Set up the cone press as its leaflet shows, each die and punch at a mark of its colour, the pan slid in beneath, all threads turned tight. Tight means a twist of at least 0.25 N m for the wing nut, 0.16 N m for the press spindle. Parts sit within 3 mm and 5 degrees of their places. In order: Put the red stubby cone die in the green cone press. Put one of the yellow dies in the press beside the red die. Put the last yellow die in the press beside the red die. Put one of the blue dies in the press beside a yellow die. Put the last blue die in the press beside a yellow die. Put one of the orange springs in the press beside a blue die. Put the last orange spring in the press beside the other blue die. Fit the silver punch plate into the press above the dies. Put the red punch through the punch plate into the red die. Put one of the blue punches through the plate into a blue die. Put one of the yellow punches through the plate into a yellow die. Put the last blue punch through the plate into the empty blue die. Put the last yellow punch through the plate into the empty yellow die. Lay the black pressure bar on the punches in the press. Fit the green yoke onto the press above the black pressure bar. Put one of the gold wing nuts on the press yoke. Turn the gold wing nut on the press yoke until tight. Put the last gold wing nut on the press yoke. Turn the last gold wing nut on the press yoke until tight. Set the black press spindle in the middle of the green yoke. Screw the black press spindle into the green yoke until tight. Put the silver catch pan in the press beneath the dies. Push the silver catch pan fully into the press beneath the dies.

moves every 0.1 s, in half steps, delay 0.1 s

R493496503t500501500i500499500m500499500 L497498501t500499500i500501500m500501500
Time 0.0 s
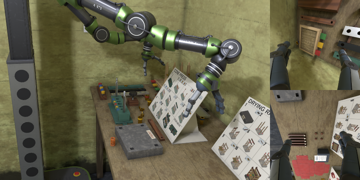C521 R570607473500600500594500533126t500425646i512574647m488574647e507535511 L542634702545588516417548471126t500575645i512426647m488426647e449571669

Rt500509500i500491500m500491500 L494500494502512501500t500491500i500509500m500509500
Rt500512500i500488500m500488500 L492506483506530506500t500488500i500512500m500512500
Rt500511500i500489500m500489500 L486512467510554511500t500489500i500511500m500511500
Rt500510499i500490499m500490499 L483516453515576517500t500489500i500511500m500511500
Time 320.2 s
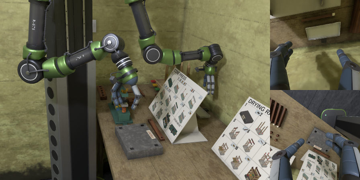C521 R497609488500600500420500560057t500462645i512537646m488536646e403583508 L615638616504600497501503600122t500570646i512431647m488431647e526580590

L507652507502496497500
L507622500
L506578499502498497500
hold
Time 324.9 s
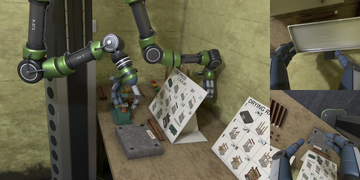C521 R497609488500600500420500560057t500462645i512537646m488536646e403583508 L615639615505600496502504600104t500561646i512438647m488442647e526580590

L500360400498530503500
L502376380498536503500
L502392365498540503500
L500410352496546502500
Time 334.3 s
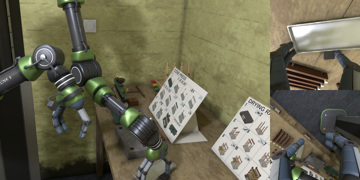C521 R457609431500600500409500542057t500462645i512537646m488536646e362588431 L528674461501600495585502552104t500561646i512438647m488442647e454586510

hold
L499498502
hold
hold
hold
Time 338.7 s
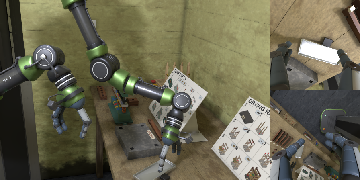C521 R457609431500600500409500542057t500462645i512537646m488536646e362588431 L543662474501600501445501416125t500572645i512429646m488430647e473580515

hold
L497500501500500500500
hold
hold
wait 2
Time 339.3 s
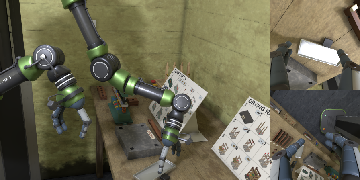C521 R457609431500600500409500542057t500462645i512537646m488536646e362588431 L543663474501600501445501416125t500572645i512429646m488430647e474580515

L498522499500502500500t500498501i500502501m500501501
L498544496500506500500t500493502i500506501m500505501
L498558496t500497501i500502501m500502501
L498556499t500493502i500506501m500505501
L497540501t500503499i500498499m500499499
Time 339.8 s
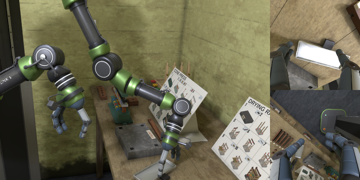C521 R457609431500600500409500542057t500462645i512537646m488536646e362588431 L543669473501600501444501417117t500568647i512433647m488432648e477578513

L497522501
Lt500504498
Lm500498499
hold
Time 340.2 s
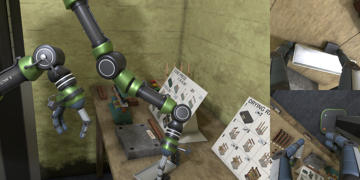C521 R457609431500600500409500542057t500462645i512537646m488536646e362588431 L542674473500600501443501418120t500570646i512432647m488432647e480577512

hold
Lt500496500i500504500m500504500
Lt500488500i500512500m500512500
Lt500488500i500512500m500512500
Lt500488500i500511500m500499500
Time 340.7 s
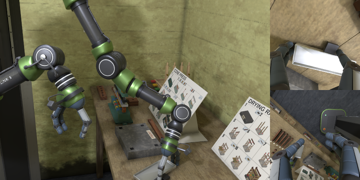C521 R457609431500600500409500542057t500462645i512537646m488536646e362588431 L542674473501600501443501418113t500566646i512436647m488435647e480577512

Lt500495502i500501501m500505502
Lt500483503i500510502m500516503
Lt500473502i500521502m500528502
Lt500469501i500523502m500529502
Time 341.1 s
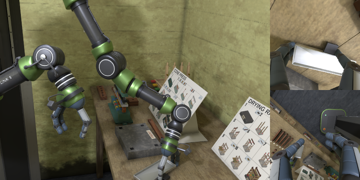C521 R457609431500600500409500542057t500462645i512537646m488536646e362588431 L542674473501600501443501418106t500562646i512440647m488436647e480577512

Lt500468500i500524501m500530501
hold
hold
L500466500i500524501
L501432506501500498500
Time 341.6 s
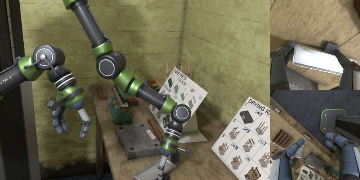C521 R457609431500600500409500542057t500462645i512537646m488536646e362588431 L542674473501600501443501418104t500560646i512441647m488437647e480577512

L506398530503504485500
L512378563504510472500
L518372593507514459500
L522370612508518451500
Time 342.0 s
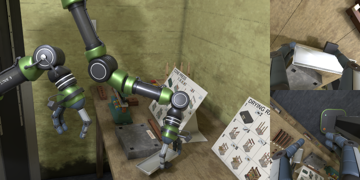C521 R457609431500600500409500542057t500462645i512537646m488536646e362588431 L544659479510600502441507419104t500560646i512441647m488437647e471582516

L526374622510520447500
L525378626512520445500
L525382631515522448500
L522386636518524450500
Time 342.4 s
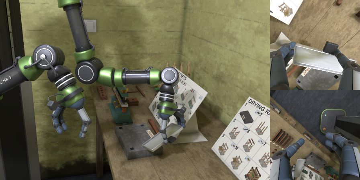C521 R457609431500600500409500542057t500462645i512537646m488536646e362588431 L550638500541591504438531428104t500560646i512441647m488437647e453588525

L517390640523528453500
L512394644528528454500
L505398646533530457500
L497402648536532459500
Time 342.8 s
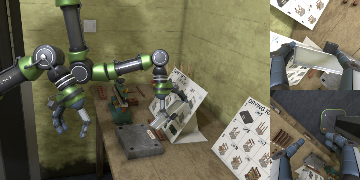C521 R457609431500600500409500542057t500462645i512537646m488536646e362588431 L553623519561579506438551440104t500560646i512441647m488437647e447589527

L487402649540532464500
L476404647542534468500
L462408647546534473500
L452410648549536477500
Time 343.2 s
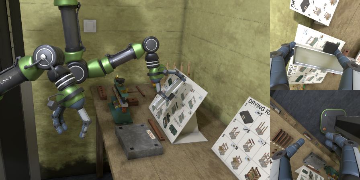C521 R457609431500600500409500542057t500462645i512537646m488536646e362588431 L552608542576564508442573464104t500560646i512441647m488437647e440589529

L439416646552538482500
L425422645555538488500
L410430639560538496500
L397438633560538503500
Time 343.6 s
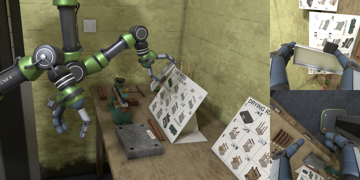C521 R457609431500600500409500542057t500462645i512537646m488536646e362588431 L541593567584553507446584501104t500560646i512441647m488437647e436589528

L383448625560538510500
L373456618560540518500
L361466608559540526500
L351476597556538534500
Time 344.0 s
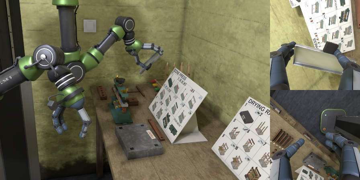C521 R457609431500600500409500542057t500462645i512537646m488536646e362588431 L525587584583556506446577534104t500560646i512441647m488437647e434589527

L343488584552536541500
L336500573546534547500
L333514556539534554500
L332526542536534559500
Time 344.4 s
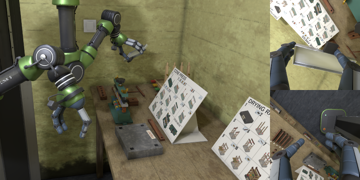C521 R457609431500600500409500542057t500462645i512537646m488536646e362588431 L498586598569572508442548566104t500560646i512441647m488437647e433589524

L333542525529532562500
L339558513524530563500
L358584498515526562500
L381610485508524558500
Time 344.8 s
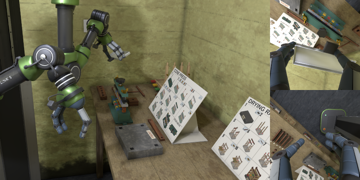C521 R457609431500600500409500542057t500462645i512537646m488536646e362588431 L476592601548587509443523579104t500560646i512441647m488437647e431589519

L410634470501522553500
L433652459495520549500
L453662455493518543500
L463668454492514538500
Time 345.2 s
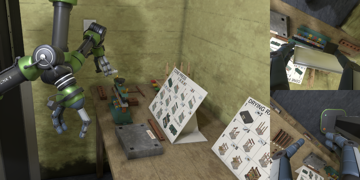C521 R457609431500600500409500542057t500462645i512537646m488536646e362588431 L461613597522597505448507585104t500560646i512441647m488437647e426586506

L471670460494512532500
L474672466494510524500
L481672474495508518500
L484668480496506514500
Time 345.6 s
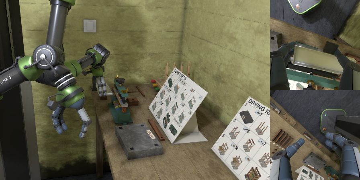C521 R457609431500600500409500542057t500462645i512537646m488536646e362588431 L456640591506600500453503588104t500560646i512441647m488437647e420584500

L490646486499504509500
L494616491
L496574495
hold
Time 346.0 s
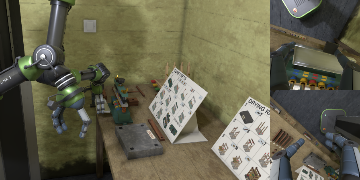C521 R457609431500600500409500542057t500462645i512537646m488536646e362588431 L455662589500600499455502589104t500560646i512441647m488437647e420584502

hold
hold
L500500500
hold
hold
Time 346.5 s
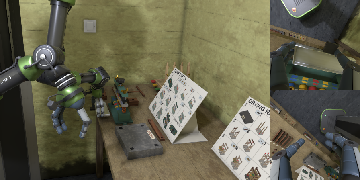C521 R457609431500600500409500542057t500462645i512537646m488536646e362588431 L455665589500600499455501589104t500560646i512441647m488437647e420585503

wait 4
L505510503503502495500
L515522507505506492500
L523524508
L528518509
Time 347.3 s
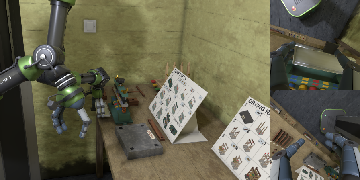C521 R457609431500600500409500542057t500462645i512537646m488536646e362588431 L456667589502600500456501590104t500560646i512441647m488437647e421585503

L520510506502502497500
L512504503
hold
hold
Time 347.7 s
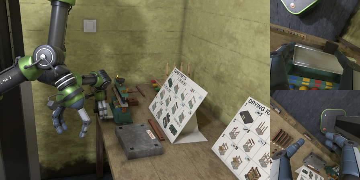C521 R457609431500600500409500542057t500462645i512537646m488536646e362588431 L459670590504600501457501591104t500560646i512441647m488437647e421585505

hold
hold
L502498501
L505498503
L509498504
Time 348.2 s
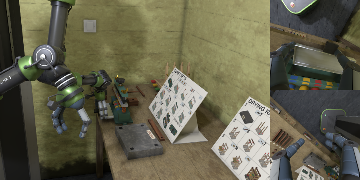C521 R457609431500600500409500542057t500462645i512537646m488536646e362588431 L460670590505600501458501591104t500560646i512441647m488437647e421585505

L511498505
L512498503
L512500503
L512500503
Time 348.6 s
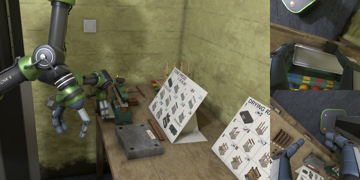C521 R457609431500600500409500542057t500462645i512537646m488536646e362588431 L462670591505600501458501591104t500560646i512441647m488437647e421586506

L514500504
L514498504
L514498504
L514498504
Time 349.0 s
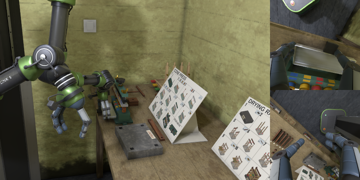C521 R457609431500600500409500542057t500462645i512537646m488536646e362588431 L464670591505600501458501591104t500560646i512441647m488437647e421586508

L514498504
L514500504
L512500503
L512500503i500523501m500531502
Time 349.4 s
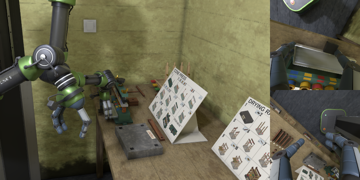C521 R457609431500600500409500542057t500462645i512537646m488536646e362588431 L466670592504600501458501591104t500560646i512441647m488437647e422587510

L514498504
L514498504
L514498504
L512500503
